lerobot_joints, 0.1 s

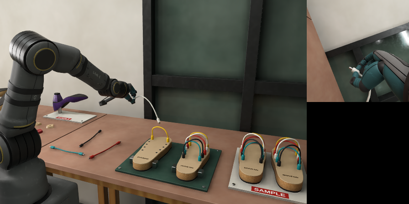R joints 99 19 87 123 -23 -15 -23, 556 -109 190, 61 -25 -75, 79 31 53, 0, tips 15 30 90, 16 46 92, 5 38 53. Torso joints 428. Base. Camera -371 -593 454, 89 38 -26, 39 -92 -1
{"j1.pos": 99.4, "j2.pos": 18.5, "j3.pos": 86.5, "j4.pos": 122.5, "j5.pos": -22.7, "j6.pos": -15.3, "j7.pos": -23.0, "grip.pos": 0, "thumb_x.pos": 15.4, "thumb_y.pos": 29.9, "thumb_z.pos": 90.4, "index_x.pos": 15.5, "index_y.pos": 46.2, "index_z.pos": 92.1, "middle_x.pos": 5.3, "middle_y.pos": 37.5, "middle_z.pos": 52.9, "t1.pos": 428.2, "forward.pos": 0.0, "left.pos": 0.0, "turn_left.pos": 0.0}

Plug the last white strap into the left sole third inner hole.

{"j1.pos": 112.3, "j2.pos": 23.2, "j3.pos": 90.7, "j4.pos": 128.6, "j5.pos": -32.8, "j6.pos": -21.2, "j7.pos": -26.3, "grip.pos": 0, "thumb_x.pos": 19.3, "thumb_y.pos": 54.7, "thumb_z.pos": 70.9, "index_x.pos": 21.5, "index_y.pos": 22.6, "index_z.pos": 71.3, "middle_x.pos": 5.3, "middle_y.pos": 37.6, "middle_z.pos": 52.8, "t1.pos": 428.3, "forward.pos": 0.0, "left.pos": 0.1, "turn_left.pos": 0.0}
